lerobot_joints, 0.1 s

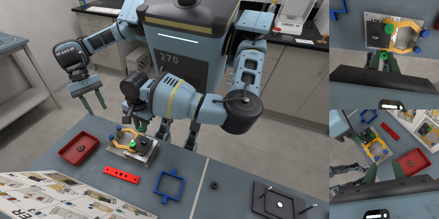R joints 67 54 -43 119 -95 75 -17, 458 -176 157, 21 57 -79, 94 -34 0, 42. L joints 98 13 -86 100 -99 94 85, 416 -9 99, 0 0 -100, -2 -100 0, 22. Torso joints 468. Base. Camera 750 276 618, -63 -34 -70, -48 88 1
{"right_j1.pos": 67.0, "right_j2.pos": 53.7, "right_j3.pos": -43.0, "right_j4.pos": 119.2, "right_j5.pos": -95.1, "right_j6.pos": 74.6, "right_j7.pos": -16.7, "right_grip.pos": 38, "left_j1.pos": 98.4, "left_j2.pos": 12.7, "left_j3.pos": -85.6, "left_j4.pos": 99.8, "left_j5.pos": -99.3, "left_j6.pos": 93.9, "left_j7.pos": 85.3, "left_grip.pos": 20, "t1.pos": 467.6, "forward.pos": 0.0, "left.pos": 0.0, "turn_left.pos": 0.0}

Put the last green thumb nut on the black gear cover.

{"right_j1.pos": 67.0, "right_j2.pos": 53.7, "right_j3.pos": -43.0, "right_j4.pos": 119.2, "right_j5.pos": -95.0, "right_j6.pos": 74.5, "right_j7.pos": -16.7, "right_grip.pos": 38, "left_j1.pos": 97.7, "left_j2.pos": 12.0, "left_j3.pos": -85.9, "left_j4.pos": 99.3, "left_j5.pos": -100.3, "left_j6.pos": 93.3, "left_j7.pos": 89.1, "left_grip.pos": 0, "t1.pos": 467.6, "forward.pos": -0.2, "left.pos": 0.2, "turn_left.pos": 0.0}
